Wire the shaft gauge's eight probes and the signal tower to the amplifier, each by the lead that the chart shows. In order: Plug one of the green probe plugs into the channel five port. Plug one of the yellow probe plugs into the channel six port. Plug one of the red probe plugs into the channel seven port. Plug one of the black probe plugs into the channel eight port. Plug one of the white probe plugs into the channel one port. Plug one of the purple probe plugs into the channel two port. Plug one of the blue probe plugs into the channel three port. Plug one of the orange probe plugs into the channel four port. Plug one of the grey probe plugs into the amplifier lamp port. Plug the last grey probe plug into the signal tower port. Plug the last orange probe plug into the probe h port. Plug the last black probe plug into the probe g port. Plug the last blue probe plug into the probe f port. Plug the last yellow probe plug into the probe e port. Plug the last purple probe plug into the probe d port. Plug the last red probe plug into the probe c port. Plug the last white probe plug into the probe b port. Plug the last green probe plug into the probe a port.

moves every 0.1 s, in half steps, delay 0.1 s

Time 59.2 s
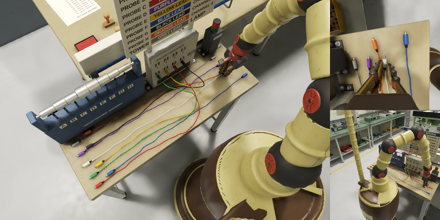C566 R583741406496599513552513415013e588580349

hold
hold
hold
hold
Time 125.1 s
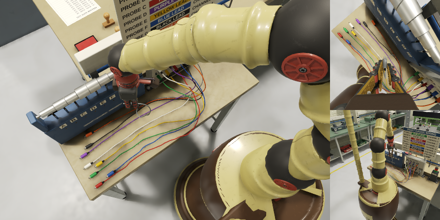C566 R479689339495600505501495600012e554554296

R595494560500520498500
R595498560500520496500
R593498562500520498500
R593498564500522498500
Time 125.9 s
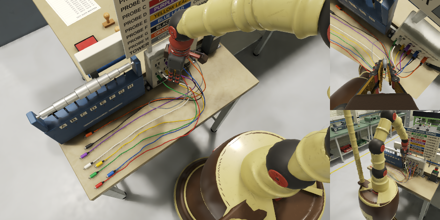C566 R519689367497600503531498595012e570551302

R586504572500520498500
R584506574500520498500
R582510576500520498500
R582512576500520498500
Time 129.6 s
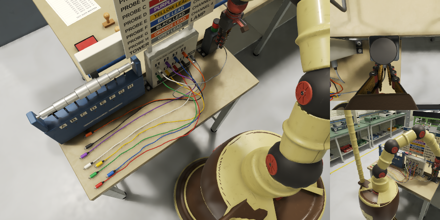C566 R576719434498600502580501560012e584580354

hold
hold
R496494504
R500496498
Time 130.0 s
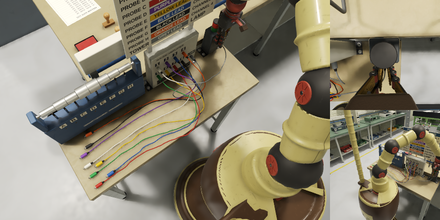C566 R575719435498600502580500560012e584581355

R502496494
R504494492
hold
R502494492
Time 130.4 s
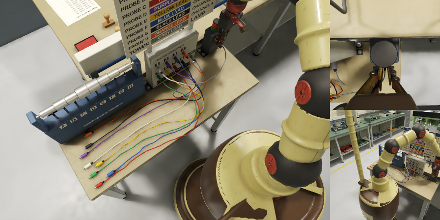C566 R575719435497600503580500560012e584580354

hold
hold
R502494492500500500515
R504494492500500500507
hold
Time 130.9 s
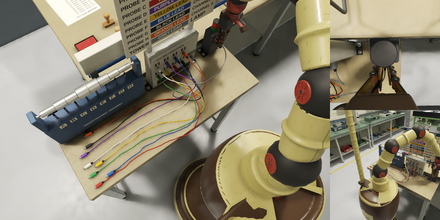C566 R575719435497600504580500560012e584580353

hold
hold
hold
R498488498
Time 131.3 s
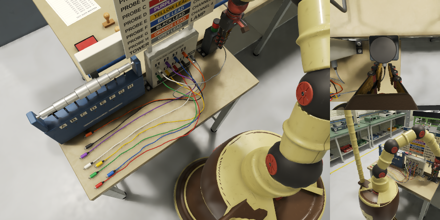C566 R576719434497600504580500560019e585580353

R500468494
R502442490
R504420486
R501408474500498500500
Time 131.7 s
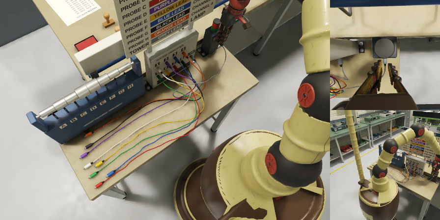C566 R576711433497600504580500560019e585576350

R495408454498494498500
R481424436500488498500
R460450419500482498500
R442474411500480498500
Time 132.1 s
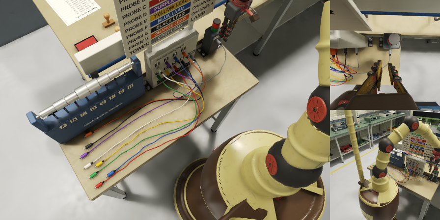C566 R573694423498600505576499565019e585564337

R432488412498478498500
R426494416498476500500
R422496420500476500500
R420498420500478500500
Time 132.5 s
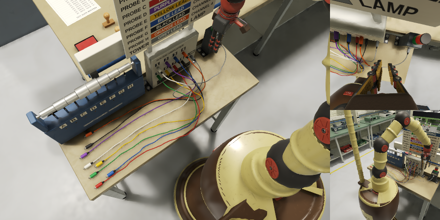C566 R558691404498600505563497577019e580557323

R418498422500478500500
R416500424500476500500
R416504428500476500500
R416506430500476500500
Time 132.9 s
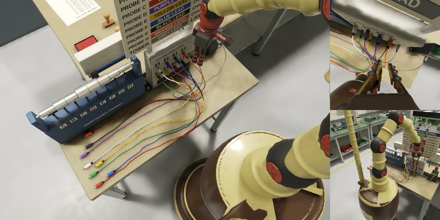C566 R540692388499600506549495587019e575554313

R416508430500478500500
R414508430500478502500
R413510432500476502500
R413512434500476502500
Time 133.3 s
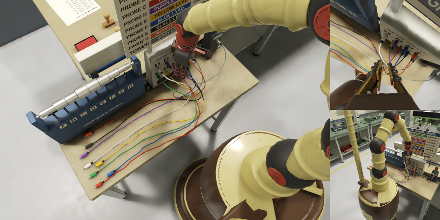C566 R521694373499600507534494594019e569553307

R413514434500476502500
R413516436500476502500
R413518436500478502500
R413522438500478502500
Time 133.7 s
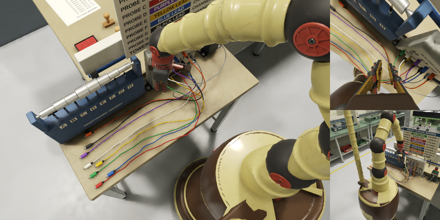C566 R501697359498600508516492598019e560555304

R411522440500476502500
R411526442500476502500
R409526444500478502500
R409528444500478502500
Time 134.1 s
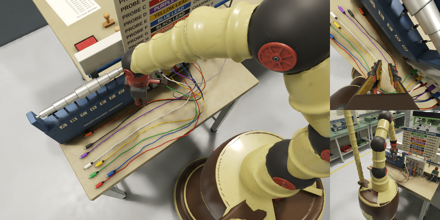C566 R482703346497600509499491600019e549559302

R409528446500476502500
R409530450500476504500
R407530452502476504500
R407530456502476502500
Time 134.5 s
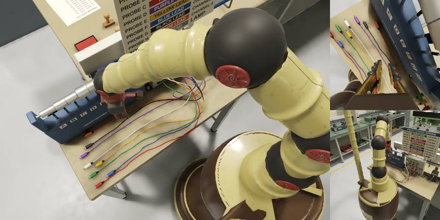C566 R461710335495599509482490598019e535566300

R405530458500476502500
R403534464500478504500
R403538470502478504500
R414544478502476504500
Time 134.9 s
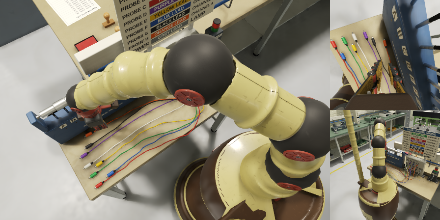C566 R440717326494599509466489593019e521576297

R434548489500476504500
R460546497500482504500
R482536502500488504500
R494522502500492504500
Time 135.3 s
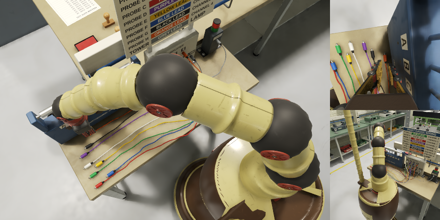C566 R427728324492599509452488587019e509587297

hold
hold
hold
R502498498
hold
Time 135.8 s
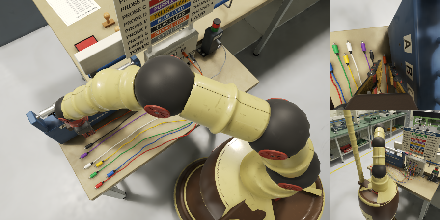C566 R426730324490599508450488586019e508589298

R504498500
hold
hold
R504496500
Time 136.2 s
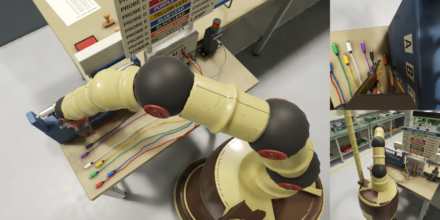C566 R426730324490599508450488586019e508590298

hold
R504498500502500500500
R504508500504500500500
R504520500506500502500
R502530502506500504500
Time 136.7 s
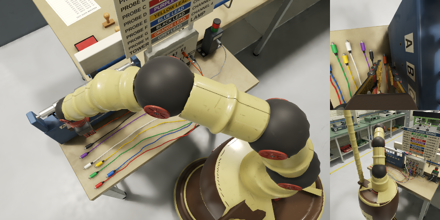C566 R427731324490599510450487586019e508590297

R500532504506498504500
R502526502
R502520502
R500512502
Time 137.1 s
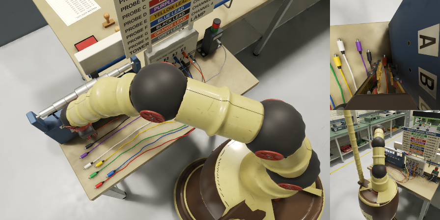C566 R427739325489598513450483585019e506594297

R502506502
R502502500
hold
R502498500500500500481
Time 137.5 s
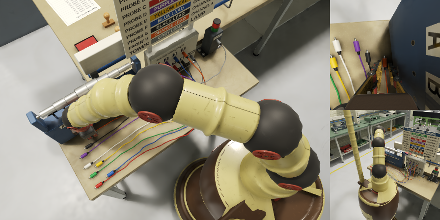C566 R426741325488598513450483585019e505596298

hold
hold
hold
hold
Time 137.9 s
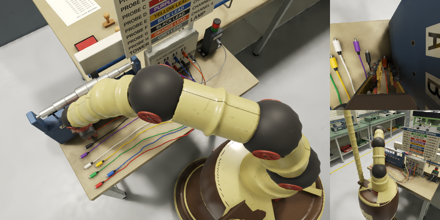C566 R426741325489598513450483585018e504596298

hold
hold
hold
hold
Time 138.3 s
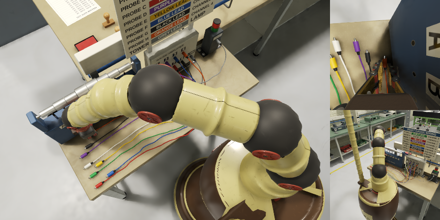C566 R426741325488598513450483585013e504596298

hold
hold
hold
R504494500
hold
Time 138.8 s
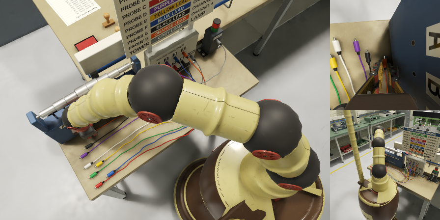C566 R426741325488598513450483585012e504596298

hold
hold
R504484498500502500500
R508470496500504500500
R514454494500514500500
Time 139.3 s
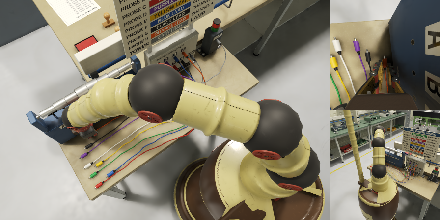C566 R426740325489598513450483585012e505595298

R520444492498524498500
R528440493496532498500
R534438497496536498500
R544442499496538498500
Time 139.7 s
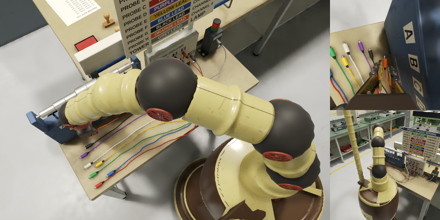C566 R430729324491599514465484592012e510587296

R550446501494538498500
R556452503494538498500
R560456505496538498500
R562462509496538498500
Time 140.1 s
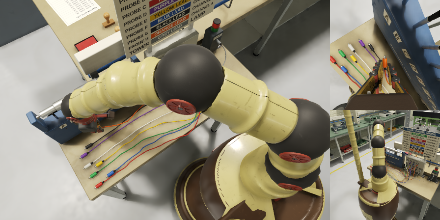C566 R440718324495599512492488599012e518578295

R564466515496536500500
R564472519496536500500
R563478523496538500500
R563484529496538500500
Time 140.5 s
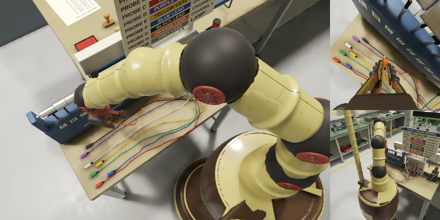C566 R454711327498599510520491598012e528570296

R563488535496538500500
R559492539496536500500
R555496543496536502500
R551502545496536502500
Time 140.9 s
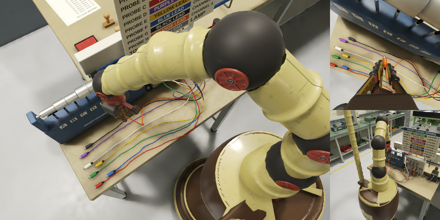C566 R467709335499600507547494588012e536566300

R547504551498536502500
R539508555498538502500
R533508557498536502500
R521510552498528502500
